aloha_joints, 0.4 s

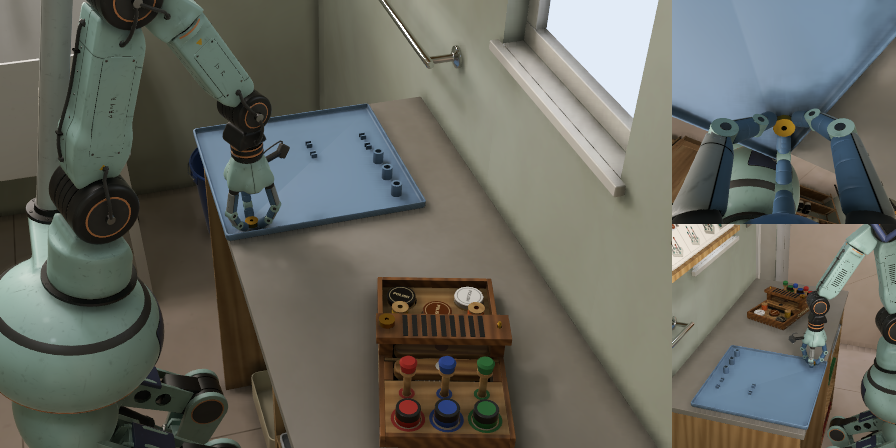R joints -17 -2 143 -6 29 112, 245 82 20, 0 1 -100, 0 -100 -1, 21, tips 0 -18 146, 17 9 146, -17 9 146. Torso joints 164. Base. Camera -55 -1416 1189, 24 75 -61, 95 -30 0
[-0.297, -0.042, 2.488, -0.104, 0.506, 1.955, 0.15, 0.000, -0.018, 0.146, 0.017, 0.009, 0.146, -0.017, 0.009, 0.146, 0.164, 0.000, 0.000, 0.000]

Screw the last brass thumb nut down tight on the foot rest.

[-0.286, -0.110, 2.462, -0.086, 0.600, 1.889, 0.04, 0.000, -0.011, 0.143, 0.007, 0.005, 0.141, -0.008, 0.005, 0.142, 0.164, 0.000, 0.000, 0.000]
